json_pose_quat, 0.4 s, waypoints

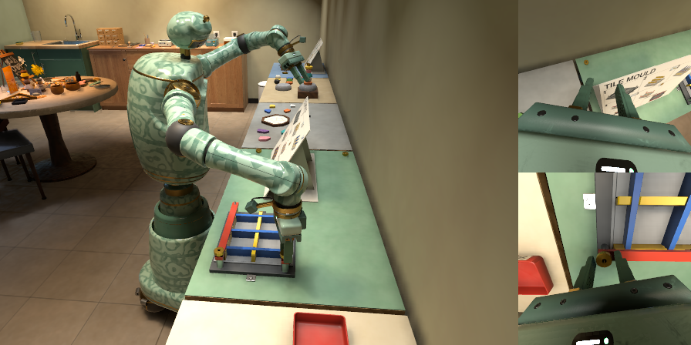R 354 -710 68, 0 -1 -100, -3 100 -1, 35. L 556 49 333, 47 -43 -77, -67 -74 0, 40. Base. Camera 220 -1408 652, 9 89 -45, 99 -11 -2
{"right": {"position": [0.354, -0.710, 0.068], "rotation": [0.001, -0.014, 1.000, -0.003], "gripper": 0.035}, "left": {"position": [0.556, 0.049, 0.333], "rotation": [0.122, 0.878, -0.339, 0.316], "gripper": 0.040}, "base": [0.000, 0.000, 0.000]}

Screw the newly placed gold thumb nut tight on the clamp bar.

{"right": {"position": [0.353, -0.711, 0.068], "rotation": [0.000, -0.411, 0.912, -0.003]}}
